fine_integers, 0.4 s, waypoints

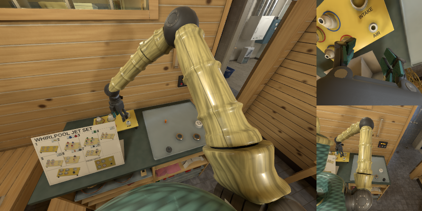R 743 26 184, 0 1 -100, -75 -66 -1, 77. Base. Head -22 40. Camera 129 -32 753, 71 -28 -64, -37 -93 0
74318,2628,18402,-28547,12912,2,7734,0,0,0,-3786,6977

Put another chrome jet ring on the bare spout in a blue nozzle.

67449,-10604,18415,-30388,7967,-82,7736,3,7,-1,-3764,6977
